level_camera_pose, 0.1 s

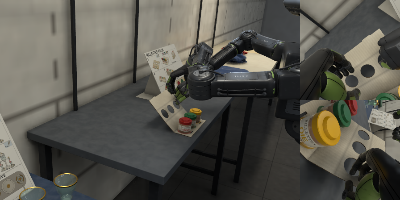R 170 545 1481, -50 83 25, -45 0 -89, 4, tips 18 34 106, 18 62 107, 6 45 63, -10 42 56, -22 42 51. L 158 440 1355, 3 100 -2, 89 -4 -46, 35, tips 15 -21 124, 21 -71 125, 4 -71 125, -12 -72 122, -28 -73 109. Base. Camera 1427, 2 34 94, 100 -5 0
R543636620450583525455500411004t500500500i500500500m500500500r500500500l500500500 L540610589503600498589496454035t500500500i500500500m500500500r500500500l500500500 B500500500

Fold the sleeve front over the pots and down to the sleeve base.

R543636620450583525455500411000t502511494i502491495 L528609596504600498589495454032t500499500i500500501
